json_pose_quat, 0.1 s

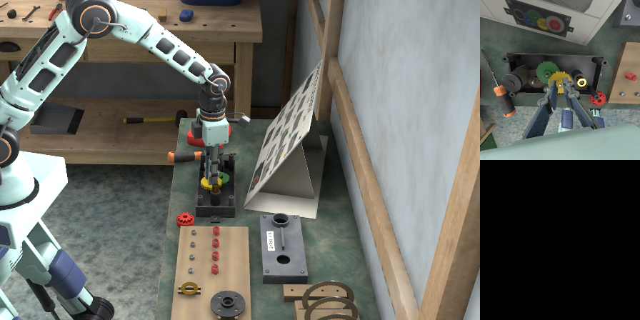R 450 290 68, -1 0 -100, 51 -86 0, 15. Base. Camera 799 -1054 1051, -16 81 -56, 98 22 3
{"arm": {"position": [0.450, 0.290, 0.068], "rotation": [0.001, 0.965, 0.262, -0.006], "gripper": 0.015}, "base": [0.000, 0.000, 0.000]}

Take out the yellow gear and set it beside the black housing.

{"arm": {"position": [0.450, 0.290, 0.075], "rotation": [0.001, 0.965, 0.263, -0.005], "gripper": 0.000}}
